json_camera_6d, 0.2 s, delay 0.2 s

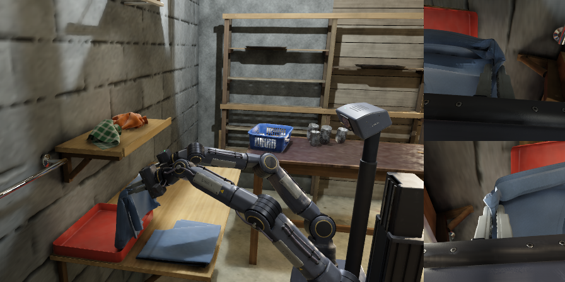R -266 128 1398, -90 35 25, 40 90 18, 7. L -297 178 1217, -90 35 26, -40 -90 -18, 7. Base. Camera 770, 2 -96 -27
{"right": {"position": [-0.266, 0.128, 1.398], "rotation": [0.165, -0.264, 0.950, 0.402, 0.898, 0.180], "gripper": 0.007}, "left": {"position": [-0.297, 0.178, 1.217], "rotation": [-0.172, 0.260, -0.950, -0.397, -0.901, -0.175], "gripper": 0.007}, "base": [0.000, 0.000, 0.000]}

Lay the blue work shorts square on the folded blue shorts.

{"right": {"position": [-0.256, 0.173, 1.409], "rotation": [0.165, -0.263, 0.950, 0.398, 0.900, 0.180], "gripper": 0.006}, "left": {"position": [-0.286, 0.224, 1.228], "rotation": [-0.171, 0.260, -0.950, -0.395, -0.902, -0.176], "gripper": 0.005}, "base": [0.000, 0.000, 0.000]}
